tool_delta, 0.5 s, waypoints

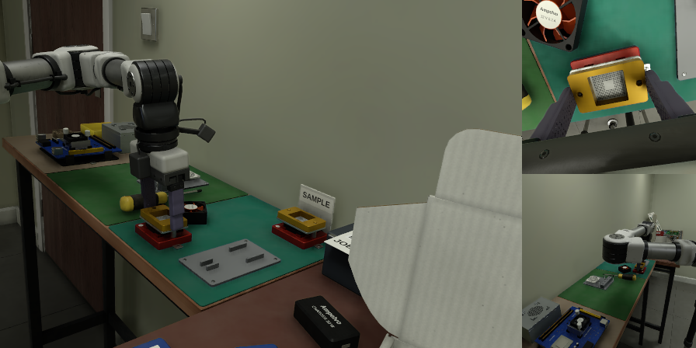R -141 314 725, 7 100 7, 66 0 -75, 79. Camera 359, 3 30 95, 100 -9 0

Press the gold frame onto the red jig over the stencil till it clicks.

R498500507499500500492
